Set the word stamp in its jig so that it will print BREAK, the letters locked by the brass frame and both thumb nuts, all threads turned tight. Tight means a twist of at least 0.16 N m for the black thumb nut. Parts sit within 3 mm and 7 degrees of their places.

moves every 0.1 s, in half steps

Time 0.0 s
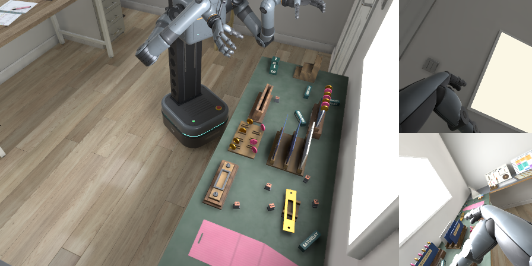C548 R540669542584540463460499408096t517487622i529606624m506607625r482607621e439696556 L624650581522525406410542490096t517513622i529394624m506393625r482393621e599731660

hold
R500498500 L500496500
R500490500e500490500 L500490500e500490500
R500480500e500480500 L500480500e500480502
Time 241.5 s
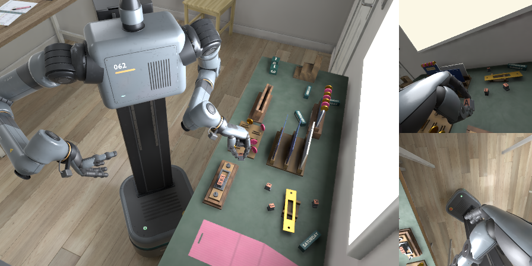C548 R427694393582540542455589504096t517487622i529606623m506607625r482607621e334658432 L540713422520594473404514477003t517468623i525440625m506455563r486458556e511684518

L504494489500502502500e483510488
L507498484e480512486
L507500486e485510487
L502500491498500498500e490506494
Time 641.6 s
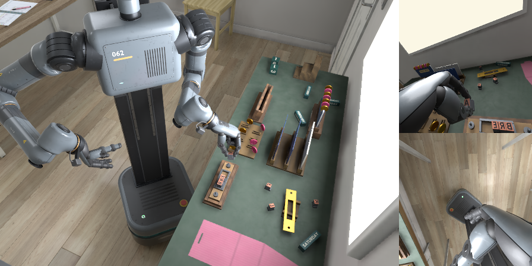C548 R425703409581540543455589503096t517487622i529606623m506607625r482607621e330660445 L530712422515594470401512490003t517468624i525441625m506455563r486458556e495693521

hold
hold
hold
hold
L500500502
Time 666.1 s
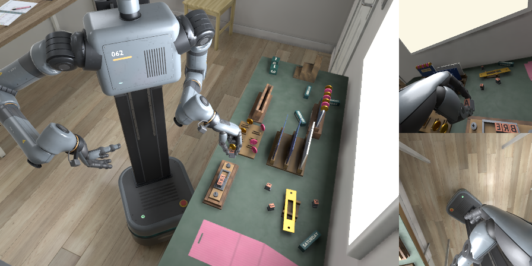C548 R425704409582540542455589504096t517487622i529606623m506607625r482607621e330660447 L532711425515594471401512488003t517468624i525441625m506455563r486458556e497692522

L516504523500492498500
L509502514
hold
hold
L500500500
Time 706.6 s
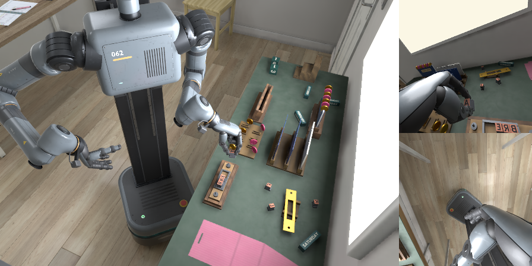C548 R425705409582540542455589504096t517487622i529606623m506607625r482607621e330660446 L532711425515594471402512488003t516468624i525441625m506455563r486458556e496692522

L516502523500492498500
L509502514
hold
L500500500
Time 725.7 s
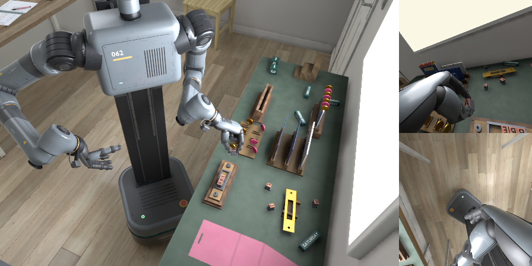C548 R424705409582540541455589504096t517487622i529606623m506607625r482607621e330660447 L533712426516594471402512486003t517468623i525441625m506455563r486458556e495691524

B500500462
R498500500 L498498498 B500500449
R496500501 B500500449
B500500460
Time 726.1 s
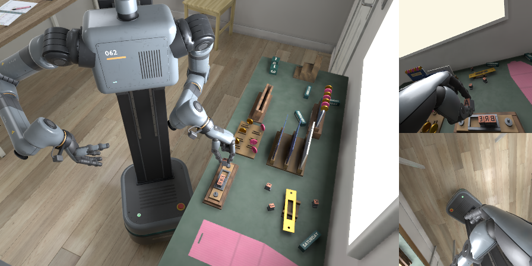C548 R413706413587540529456589511096t517487622i529606623m506607625r482607621e326660462 L523712414512594469401512500003t517468623i525441625m506455563r486458556e500691516

B500500479
R504500499
L504502501
hold
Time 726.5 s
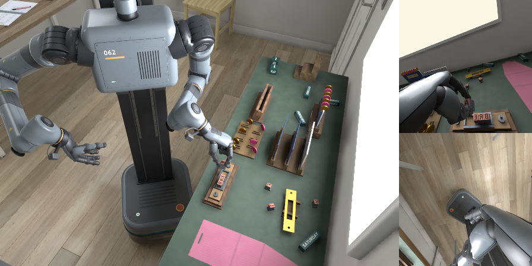C548 R412706413588540527456589512096t517487622i529606623m506607625r482607621e325660466 L522712412511594469401512502003t517468623i525441625m506455563r486458556e501691514

hold
hold
hold
L500500500
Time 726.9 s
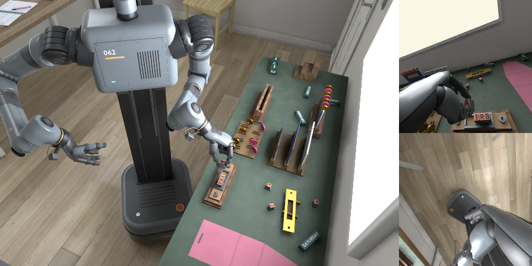C548 R412706413588540527456589511096t517487622i529606623m506607625r482607621e325660466 L522712412511594469401512502003t517468623i525441625m506455563r486458556e501691514

hold
hold
L492498492500504500500
L484496483500506500500
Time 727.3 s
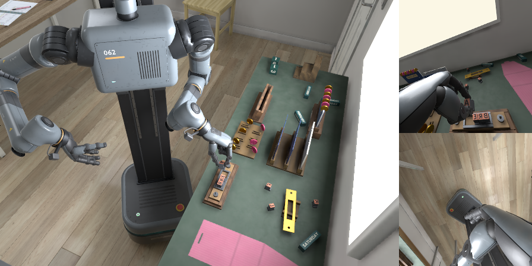C548 R412706413588540527456589511096t517487622i529606623m506607625r482607621e325660466 L521711411510594469401512504003t517468623i525441625m506455563r486458556e501691514

L481498478500506500500
L481502480500508500500
L487504489
L495502497
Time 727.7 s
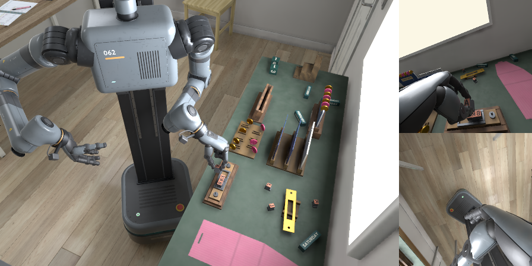C548 R412706413588540527456589512096t517487622i529606623m506607625r482607621e325660466 L518712408509594468401513508003t517468623i525441625m506455563r486458556e501693511

hold
hold
B500500502
B500500512
B500500529
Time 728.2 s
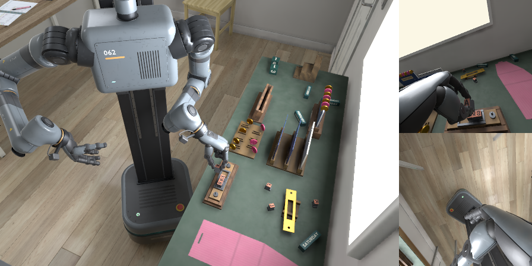C548 R413706413587540528456589511096t517487622i529606623m506607625r482607621e325660465 L518712408510594468401512507003t517468623i525441625m506455563r486458556e500693511

R502500500 L502500502 B500500546
B500500553
B500500548
B500500532
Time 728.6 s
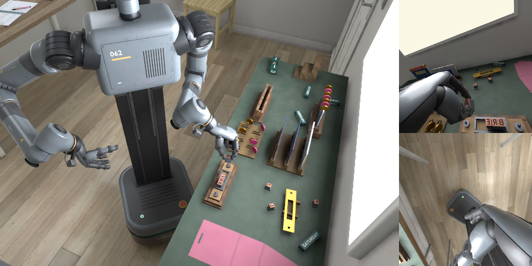C548 R424706409582540541455589505096t517487622i529606623m506607625r482607621e330660448 L529712420514594470401512493003t517468623i525441625m506455563r486458556e496693520

hold
hold
hold
L500500498
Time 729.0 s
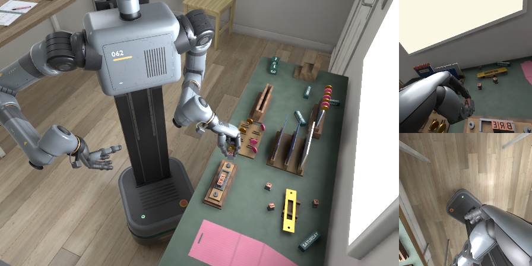C548 R425706409581540542455589504096t517487622i529606623m506607625r482607621e330660446 L530712422515594470401512491003t517468623i525441625m506455563r486458556e495693521

hold
Lt503485495i499516493
hold
hold
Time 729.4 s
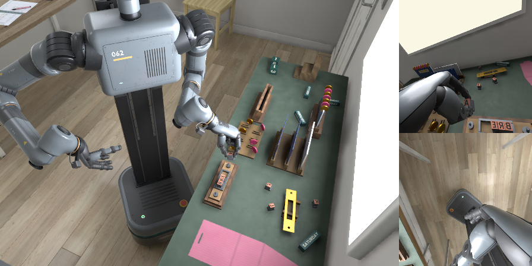C548 R425706409581540542455589504096t517487622i529606623m506607625r482607621e330660446 L530712422515594470401512491003t516468623i525441625m506455563r486458556e495693520

hold
L502500502
L507498511500496500500
L513496520500494500500
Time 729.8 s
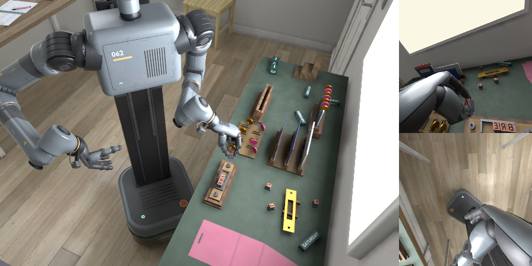C548 R425706409581540542455589504096t517487622i529606623m506607625r482607621e330660446 L531711424515594471401512489003t516468623i525441625m506455563r486458556e495693521

L516500523500492500500
L514502524500492500500
L509502514
hold
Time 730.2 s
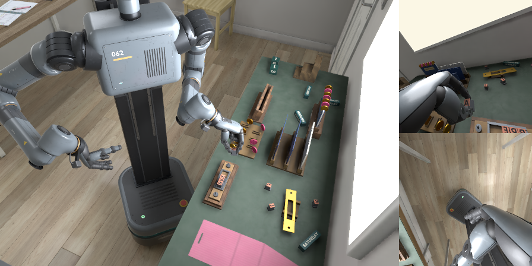C548 R425706409581540542455589504096t517487622i529606623m506607625r482607621e330660446 L534712427516594471402512485003t516468623i525441625m506455563r486458556e494691524

L500500500
hold
B500500498
B500500488
B500500471
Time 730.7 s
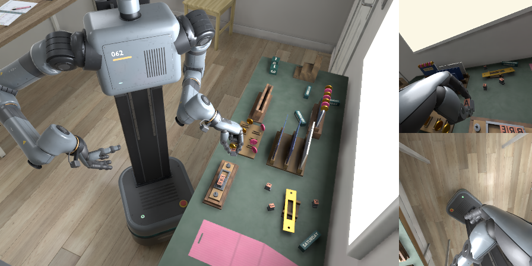C548 R424706409582540541455589505096t517487622i529606623m506607625r482607621e330660447 L533712425516594471402512487003t516468623i525441625m506455563r486458556e494691524

R498500500 B500500454
L498500498 B500500447
B500500453
B500500468
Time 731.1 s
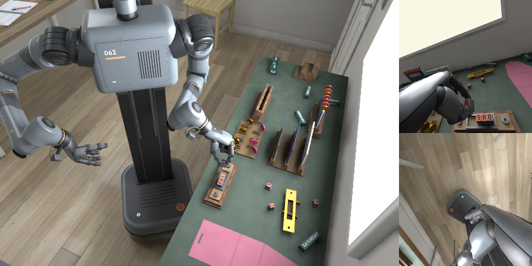C548 R412706413587540528456589511096t517487622i529606623m506607625r482607621e326660464 L522712413511594469401512501003t516468623i525441625m506455563r486458556e499691515

hold
R504500499 L504500501
hold
hold
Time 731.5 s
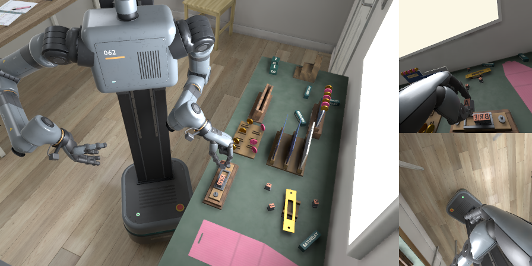C548 R412706413588540527456589512096t517487622i529606623m506607625r482607621e325660466 L522712412511594469401512502003t516468623i525441625m506455563r486458556e500691514

hold
hold
hold
L500500498
L492498492500504500500
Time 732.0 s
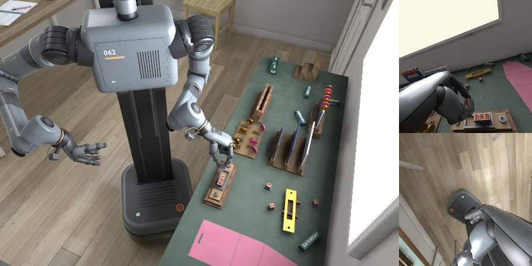C548 R412706413588540527456589511096t517487622i529606623m506607625r482607621e325660466 L522712412511594469401512502003t516468623i525441625m506455563r486458556e500691514

L484496483502506500500e514508482
L481498478500508500500e517510478
L483504479498508500500e509508484
L489504488e502504491
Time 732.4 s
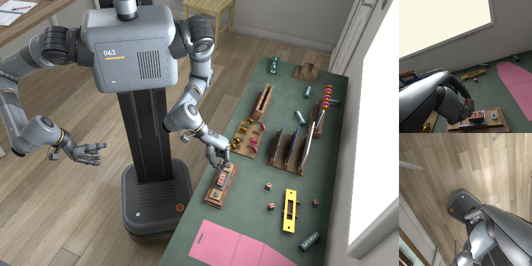C548 R412706413588540527456589512096t517487622i529606623m506607625r482607621e325660466 L519712408509594468401513508003t516468623i525441625m506455563r486458556e502693511

L495500497e501500496
hold
hold
B500500502
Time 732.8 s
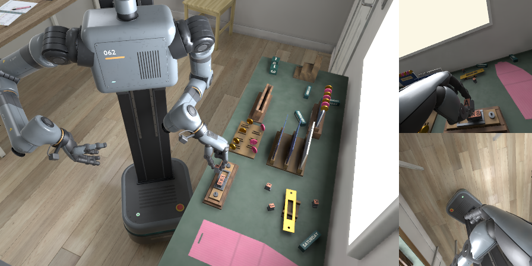C548 R412706413588540527456589511096t517487622i529606623m506607625r482607621e325660466 L518712407509594468401512508003t516468623i525441625m506455563r486458556e503693510

B500500512
B500500529
R502500500 L502500502 B500500546
B500500553
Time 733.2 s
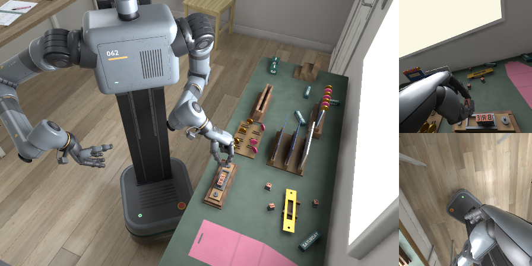C548 R419706410585540536455589507096t517487622i529606623m506607625r482607621e327660457 L525712415512594469401512498003t516468623i525441625m506455563r486458556e501693515

B500500547
B500500532
hold
R496500501
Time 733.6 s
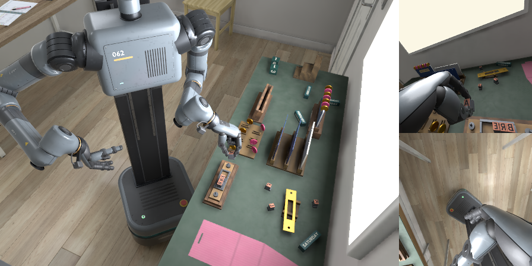C548 R426706409581540543455589503096t517487622i529606623m506607625r482607621e331660445 L531712423515594470401512490003t516468623i525441625m506455563r486458556e497693521

hold
hold
hold
hold
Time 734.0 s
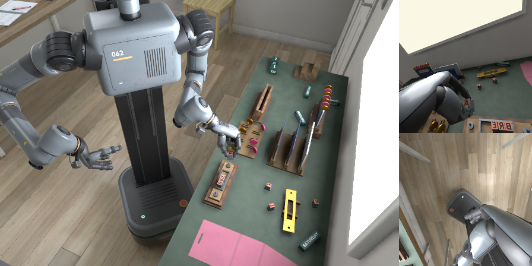C548 R425706409581540542455589504096t517487622i529606623m506607625r482607621e330660446 L530712422515594470401512491003t516468623i525441625m506455563r486458556e497693521

hold
L500500502
L507498511500496500500
L513496520502494502500
L516500523502492500500
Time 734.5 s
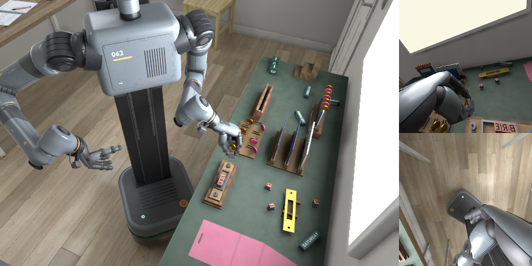C548 R425706409581540542455589504096t517487622i529606623m506607625r482607621e330660446 L532711424515594471401512488003t516468623i525441625m506455563r486458556e497692522

L513502522500492498500
L507502515
hold
hold
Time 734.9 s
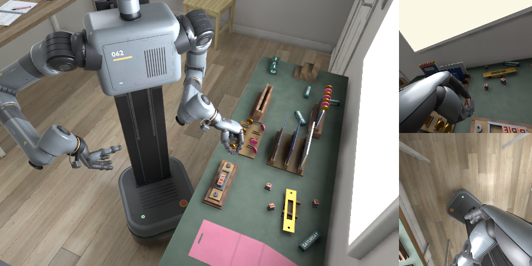C548 R425706409581540542455589504096t517487622i529606623m506607625r482607621e330660446 L534712428517594471402513485003t516468623i525441625m506455563r486458556e496691525

hold
B500500494
B500500480
L500500498 B500500462
R498500500 B500500449
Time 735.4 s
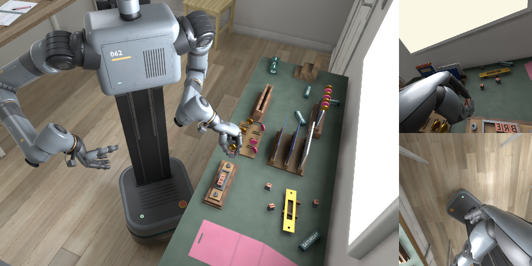C548 R421706410584540538455589506096t517487622i529606623m506607625r482607621e328660452 L531712422515594470401513490003t516468623i525441625m506455563r486458556e498691521

R496500501 B500500448
B500500459
B500500479
R504500499
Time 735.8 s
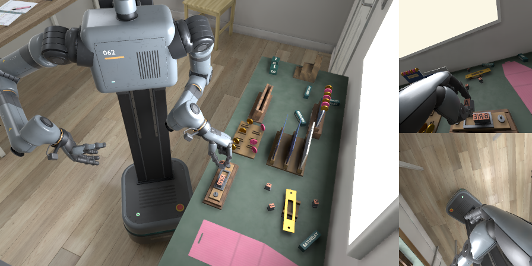C548 R411706413588540527456589512096t517487622i529606623m506607625r482607621e325660467 L521712412511594469401513503003t516468623i525441625m506455563r486458556e502691513

L502500502
hold
hold
hold
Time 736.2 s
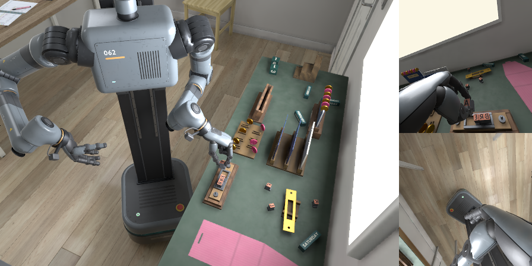C548 R412706413588540527456589512096t517487622i529606623m506607625r482607621e325660466 L522712412511594469401513502003t516468623i525441625m506455563r486458556e502691514

hold
L502500500
hold
hold
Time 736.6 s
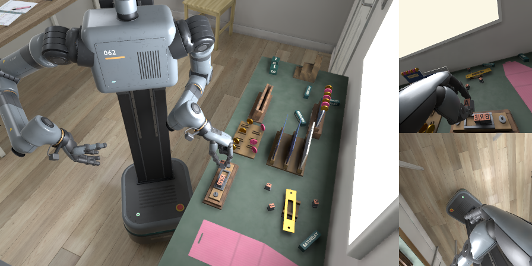C548 R412706413588540527456589511096t517487622i529606623m506607625r482607621e325660466 L522712412511594469401513502003t516468623i525441625m506455563r486458556e502691514

L498500498
L492498492500504500500
L484496483500506502500
L481500480500508502500
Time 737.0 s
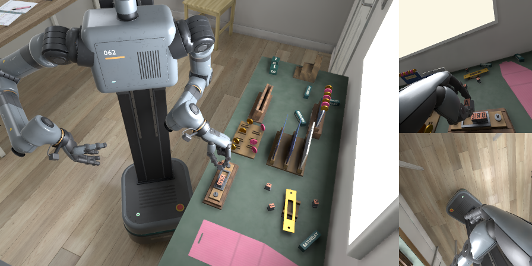C548 R412706413588540527456589511096t517487622i529606623m506607625r482607621e325660466 L520711410510594469401512505003t516468623i525441625m506455563r486458556e502692512

L481502480500508500500
L489502488
hold
L500500500498500500500
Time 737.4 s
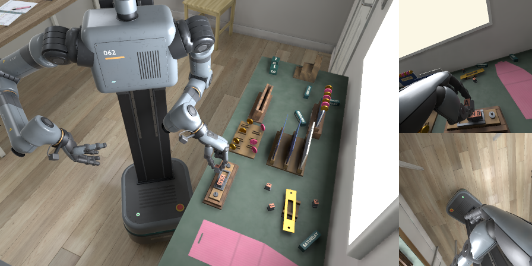C548 R412706413588540527456589512096t517487622i529606623m506607625r482607621e325660466 L518712407509594468401512508003t516468623i525441625m506455563r486458556e502693510

hold
hold
B500500502
B500500512
B500500529
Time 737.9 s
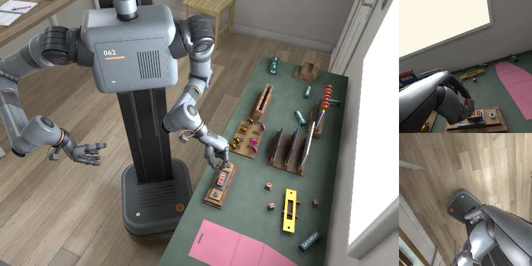C548 R413706413587540528456589511096t517487622i529606623m506607625r482607621e325660465 L519712408509594468401512507003t516468623i525441625m506455563r486458556e502693511

R502500500 L502500502 B500500546
B500500552
B500500547
B500500531
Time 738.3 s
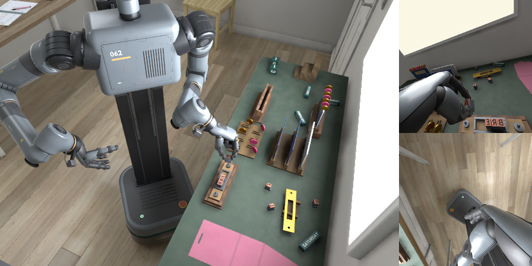C548 R424706409582540540455589505096t517487622i529606623m506607625r482607621e329660448 L529712420514594469401512493003t516468623i525441625m506455563r486458556e497693520

B500500512
L496498499
hold
hold
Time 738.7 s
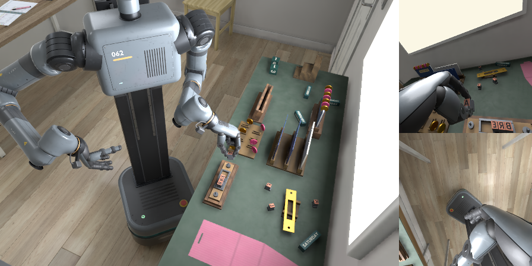C548 R425706409581540542455589504096t517487622i529606623m506607625r482607621e330660446 L530712422515594470401512491003t516468623i525441625m506455563r486458556e496693521

hold
hold
hold
L500500502
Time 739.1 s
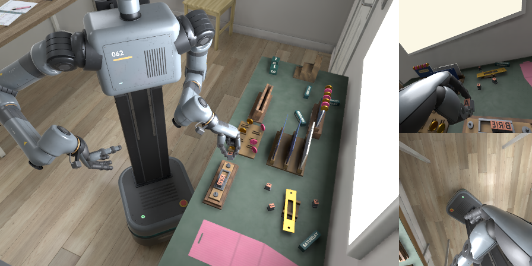C548 R425706409582540542455589504096t517487622i529606623m506607625r482607621e330660446 L530712422515594470401512491003t516468623i525441625m506455563r486458556e497693521

L507498511500496500500
L513496520502494500500
L516500523502492500500
L516504523500492500500
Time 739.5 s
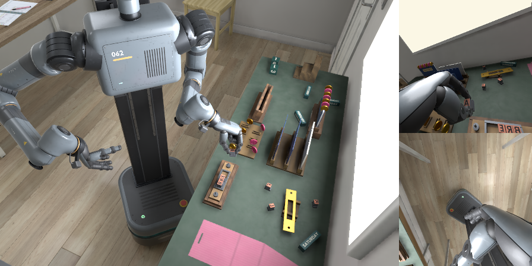C548 R425706409582540542455589504096t517487622i529606623m506607625r482607621e330660446 L533712426516594471402512486003t516468623i525441625m506455563r486458556e496692523

L509502514
hold
hold
hold
B500500495
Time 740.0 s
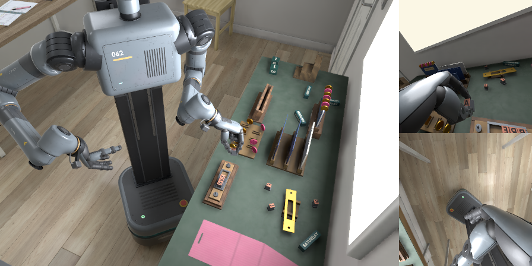C548 R425706409582540542455589504096t517487622i529606623m506607625r482607621e330660446 L534712427516594471402512485003t516468623i525441625m506455563r486458556e495691524

B500500481
B500500462
R498500500 L498500498500500498500t505484495i499515494 B500500449
R496500501 B500500448
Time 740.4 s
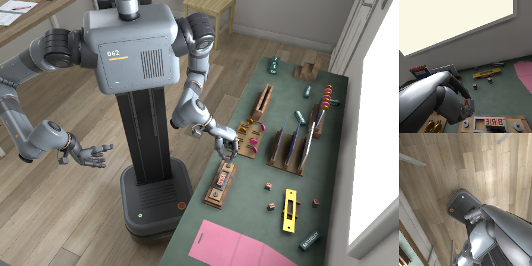C548 R416706411586540532455589509096t517487622i529606623m506607625r482607621e327660457 L526712417513594469401513497004t517468623i525441625m506455563r486458556e499691519

B500500459
B500500477
hold
R504500499 L504500501
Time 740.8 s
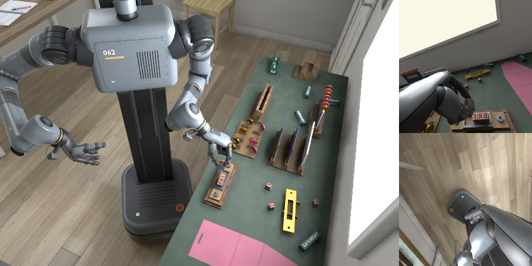C548 R411706413588540527456589512096t517487622i529606623m506607625r482607621e325660467 L522712411512594468401513503004t517468623i525441625m506455563r486458556e502691514

hold
hold
hold
Lt503484495
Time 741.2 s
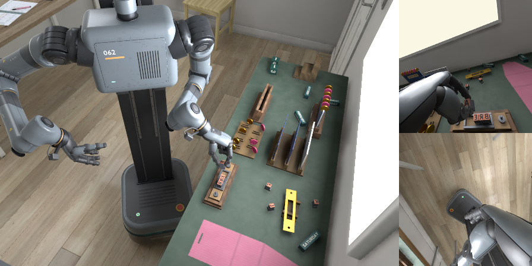C548 R412706413588540527456589512096t517487622i529606623m506607625r482607621e325660466 L522712412512594468401513502004t517468623i525441625m506455563r486458556e502691514

L500500500
hold
hold
L492498492500504502500
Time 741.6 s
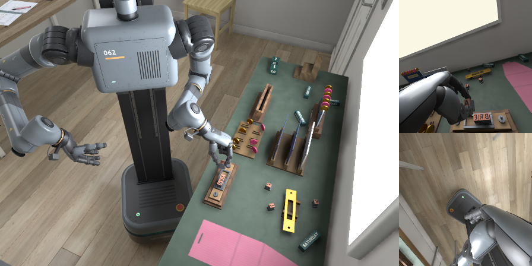C548 R412706413588540527456589512096t517487622i529606623m506607625r482607621e325660466 L522712412511594468401513503004t517468623i525441625m506455563r486458556e502691514

L484496483500506502500
L481498480500506500500
L483502479500508500500
L489504488
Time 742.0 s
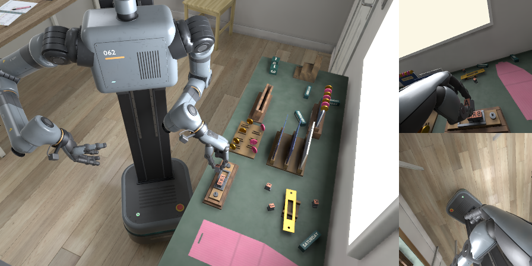C548 R412706413588540527456589512096t517487622i529606623m506607625r482607621e325660466 L518712407509594468401512508004t517468623i525441625m506455563r486458556e501693511

hold
L500500500
hold
B500500502
B500500512
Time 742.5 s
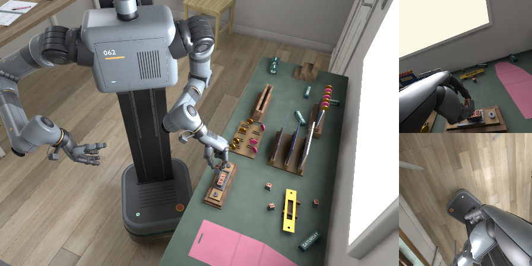C548 R412706413588540527456589512096t517487622i529606623m506607625r482607621e325660466 L518712407509594468401512508004t517468623i525441625m506455563r486458556e501693510

B500500529
R502500500 L502500502 B500500546
B500500553
L502500502 B500500547
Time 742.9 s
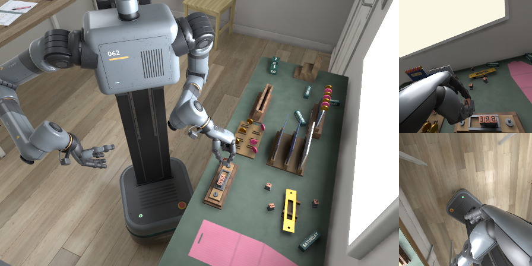C548 R421706410584540537455589506096t517487622i529606623m506607625r482607621e328660453 L527712417513594469401512496004t517468623i525441625m506455563r486458556e498693517

B500500532
hold
L496498499
hold
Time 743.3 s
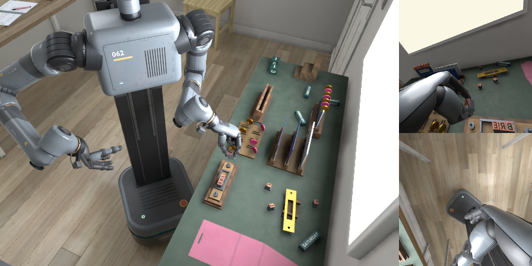C548 R425706409581540542455589504096t517487622i529606623m506607625r482607621e330660446 L530712422515594470401512491004t517468623i525441625m506455563r486458556e496693521

hold
L502502500
hold
hold
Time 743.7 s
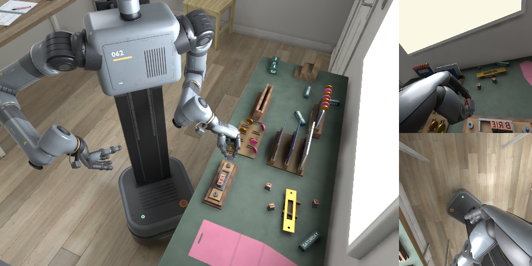C548 R425706409582540542455589504096t517487622i529606623m506607625r482607621e330660446 L530712422514594470401512491004t517468623i525441625m506455563r486458556e496693521

L500500502
L507498511500496500500
L513496520502494500500
L516498523500492500500
